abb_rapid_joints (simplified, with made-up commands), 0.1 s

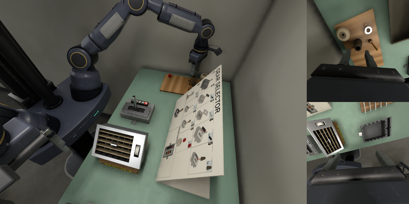R joints -14 4 -1 101 -20 80 17, 381 -218 284, 0 0 -100, 0 -100 0, 110. L joints 28 43 1 57 -20 72 -37, 539 500 110, -1 -1 -100, -26 -97 1, 43. Torso joints 540. Base. Camera 632 -181 592, -31 58 -75, 89 45 -2
T_ROB_R: MoveAbsJ [-13.9,4.3,-0.8,100.6,-19.7,80.4,17.4], v10, fine, tool0;
T_ROB_R: g_MoveTo 110.0;
T_ROB_L: MoveAbsJ [28.1,43.2,1.3,57.1,-19.6,71.6,-37.2], v10, fine, tool0;
T_ROB_L: g_MoveTo 43.3;
Set_torso [539.9];
Set_base [0.0,0.0,0.0];

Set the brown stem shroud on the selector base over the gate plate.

T_ROB_L: MoveAbsJ [28.0,43.8,1.3,56.7,-19.6,71.0,-37.1], v50, fine, tool0;
Set_base [0.1,0.0,0.0];
